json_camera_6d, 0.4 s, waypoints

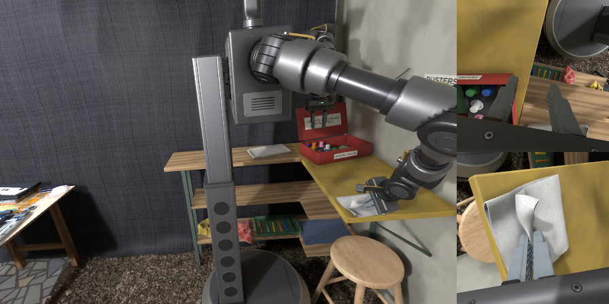R 496 184 843, 1 47 88, -11 -88 47, 4. L 407 -120 1066, 9 93 36, -100 8 3, 38. Base. Camera 548, -8 -93 -36
{"right": {"position": [0.496, 0.184, 0.843], "rotation": [-0.994, 0.104, -0.043, -0.113, -0.876, 0.469], "gripper": 0.004}, "left": {"position": [0.407, -0.120, 1.066], "rotation": [0.000, 0.358, -0.934, -0.996, 0.080, 0.030], "gripper": 0.038}, "base": [0.000, 0.000, 0.000]}

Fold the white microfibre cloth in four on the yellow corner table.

{"right": {"position": [0.497, 0.196, 0.837], "rotation": [-0.994, 0.105, -0.038, -0.112, -0.926, 0.361], "gripper": 0.001}, "left": {"position": [0.408, -0.120, 1.066], "rotation": [0.000, 0.358, -0.934, -0.996, 0.080, 0.030], "gripper": 0.038}, "base": [0.000, 0.000, 0.000]}
